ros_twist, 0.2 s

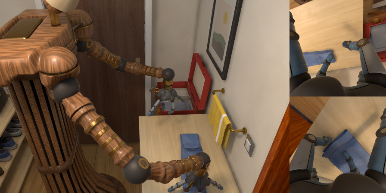R 702 -304 80, 0 6 -100, 1 100 6, 59, tips 0 -39 178, 146 0 157, 0 40 178, -146 0 157. L 600 232 248, 0 -1 -100, -49 87 -1, 50, tips 0 35 179, 146 0 158, 0 -35 179, -146 0 158. Base. Camera 381 -1128 1341, 4 81 -58, 100 -5 -1

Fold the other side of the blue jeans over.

right_twist: {linear: {x: 0.001, y: 0.004, z: -0.004}, angular: {x: 0.02, y: 0.00, z: 0.00}}
right_gripper: {position: 0.060}
right_thumb: {thumb_x: 0.000, thumb_y: 0.000, thumb_z: 0.000}
right_index: {index_x: 0.000, index_y: 0.000, index_z: 0.000}
right_middle: {middle_x: 0.001, middle_y: -0.001, middle_z: 0.005}
right_ring: {ring_x: 0.000, ring_y: 0.000, ring_z: 0.000}
left_twist: {linear: {x: 0.000, y: 0.000, z: 0.000}, angular: {x: 0.00, y: 0.00, z: 0.00}}
left_gripper: {position: 0.050}
left_thumb: {thumb_x: 0.000, thumb_y: 0.000, thumb_z: 0.000}
left_index: {index_x: 0.000, index_y: 0.000, index_z: 0.000}
left_middle: {middle_x: 0.000, middle_y: 0.000, middle_z: 0.000}
left_ring: {ring_x: 0.000, ring_y: 0.000, ring_z: 0.000}
cmd_vel: {linear: {x: 0.000, y: 0.000}, angular: {z: 0.00}}
